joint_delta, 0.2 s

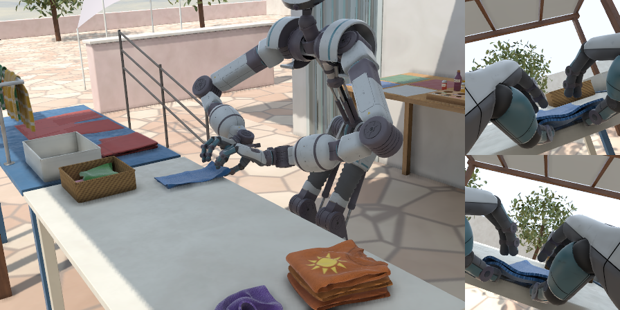R joints 77 47 -104 122 -58 -70 125, 611 -26 38, 74 40 -54, 59 0 81, 42, tips 21 23 153, 30 86 155, 6 85 155. L joints 65 53 -91 123 -62 -60 123, 607 57 36, 73 -40 -55, -60 2 -80, 34, tips 22 -28 153, 29 -83 155, 6 -83 155. Torso joints 453. Base. Camera 1637 1887 747, -48 -82 -30, -85 52 -5

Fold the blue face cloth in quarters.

R498501500500502501501496t500500500i500494500m500495500 L498500500501502500500491t500496500i500506500m500506500 B500500500
